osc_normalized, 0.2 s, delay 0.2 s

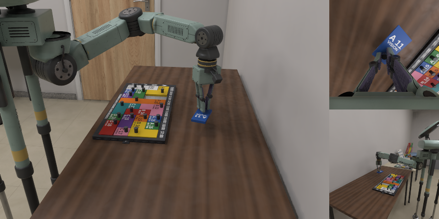R 735 -74 83, 1 0 -100, -98 -21 -1, 12. Base. Camera 452 -954 517, 14 89 -44, 99 -15 1

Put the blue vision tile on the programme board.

[-0.141, 0.221, 0.001, 0.007, 0.001, 0.378, 1.00, 0.000, 0.000, 0.000]
